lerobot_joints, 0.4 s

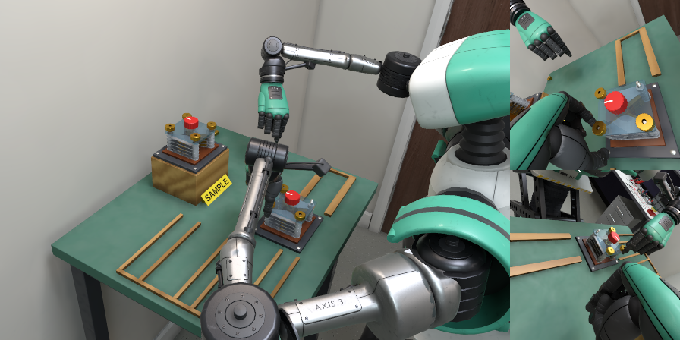R joints 108 44 -90 72 129 -99 -95, 535 -200 102, 1 1 -100, -61 79 0, 0, tips 21 44 80, 18 48 125, 6 44 74, -10 40 66, -23 39 60. L joints 92 52 -75 125 84 -62 7, 434 31 81, 0 -1 -100, -41 91 -1, 20, tips 15 -25 124, 13 -76 126, 6 -44 75, -10 -40 66, -22 -39 59. Torso joints 165. Base. Camera 127 748 709, 36 -74 -57, -87 -48 8
{"right_j1.pos": 107.6, "right_j2.pos": 44.1, "right_j3.pos": -89.6, "right_j4.pos": 72.0, "right_j5.pos": 129.0, "right_j6.pos": -98.6, "right_j7.pos": -95.4, "right_grip.pos": 0, "right_thumb_x.pos": 21.2, "right_thumb_y.pos": 43.9, "right_thumb_z.pos": 80.4, "right_index_x.pos": 17.6, "right_index_y.pos": 47.7, "right_index_z.pos": 124.5, "right_middle_x.pos": 5.7, "right_middle_y.pos": 43.6, "right_middle_z.pos": 74.0, "right_ring_x.pos": -10.0, "right_ring_y.pos": 40.3, "right_ring_z.pos": 66.0, "right_little_x.pos": -22.5, "right_little_y.pos": 38.5, "right_little_z.pos": 60.0, "left_j1.pos": 92.5, "left_j2.pos": 51.6, "left_j3.pos": -74.8, "left_j4.pos": 124.9, "left_j5.pos": 83.9, "left_j6.pos": -62.3, "left_j7.pos": 7.4, "left_grip.pos": 21, "left_thumb_x.pos": 14.7, "left_thumb_y.pos": -24.5, "left_thumb_z.pos": 124.2, "left_index_x.pos": 13.4, "left_index_y.pos": -76.1, "left_index_z.pos": 126.0, "left_middle_x.pos": 6.5, "left_middle_y.pos": -43.9, "left_middle_z.pos": 74.5, "left_ring_x.pos": -9.9, "left_ring_y.pos": -40.5, "left_ring_z.pos": 66.2, "left_little_x.pos": -21.6, "left_little_y.pos": -39.4, "left_little_z.pos": 59.3, "t1.pos": 165.1, "forward.pos": 0.0, "left.pos": 0.0, "turn_left.pos": 0.0}

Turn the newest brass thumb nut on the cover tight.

{"right_j1.pos": 107.3, "right_j2.pos": 43.9, "right_j3.pos": -89.7, "right_j4.pos": 71.5, "right_j5.pos": 128.9, "right_j6.pos": -98.6, "right_j7.pos": -95.8, "right_grip.pos": 0, "right_thumb_x.pos": 20.8, "right_thumb_y.pos": 43.7, "right_thumb_z.pos": 79.8, "right_index_x.pos": 17.1, "right_index_y.pos": 48.3, "right_index_z.pos": 124.6, "right_middle_x.pos": 5.7, "right_middle_y.pos": 43.5, "right_middle_z.pos": 73.9, "right_ring_x.pos": -10.0, "right_ring_y.pos": 40.3, "right_ring_z.pos": 65.9, "right_little_x.pos": -22.1, "right_little_y.pos": 38.8, "right_little_z.pos": 60.6, "left_j1.pos": 93.6, "left_j2.pos": 44.4, "left_j3.pos": -76.8, "left_j4.pos": 122.6, "left_j5.pos": 80.6, "left_j6.pos": -62.9, "left_j7.pos": 12.5, "left_grip.pos": 17, "left_thumb_x.pos": 15.3, "left_thumb_y.pos": -24.6, "left_thumb_z.pos": 124.2, "left_index_x.pos": 15.6, "left_index_y.pos": -67.5, "left_index_z.pos": 124.9, "left_middle_x.pos": 6.4, "left_middle_y.pos": -43.9, "left_middle_z.pos": 74.6, "left_ring_x.pos": -9.9, "left_ring_y.pos": -40.5, "left_ring_z.pos": 66.3, "left_little_x.pos": -21.3, "left_little_y.pos": -39.3, "left_little_z.pos": 58.7, "t1.pos": 166.1, "forward.pos": -0.4, "left.pos": -0.1, "turn_left.pos": 0.0}
